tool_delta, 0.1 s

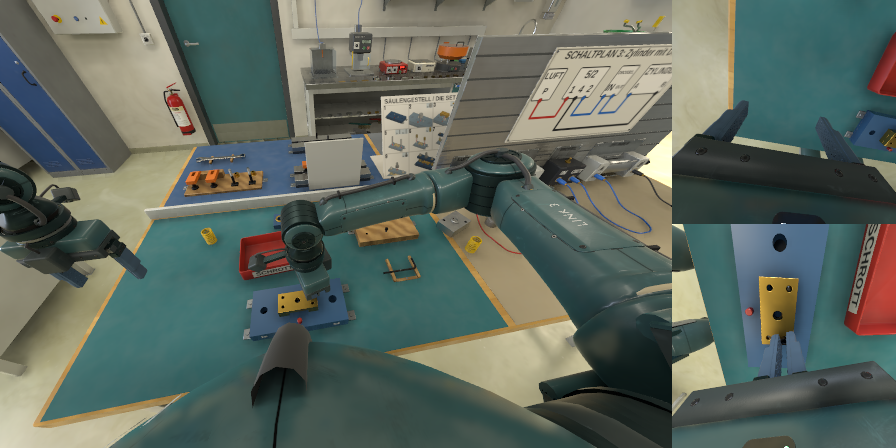R -56 455 246, -1 100 1, -44 -1 90, 9. L -429 369 230, 0 100 0, 98 0 17, 95. Base. Head -10 45. Camera 520, 0 71 71, 100 0 0

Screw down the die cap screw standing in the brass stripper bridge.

R498499500501500557491 L500501500500500500500 B500500500
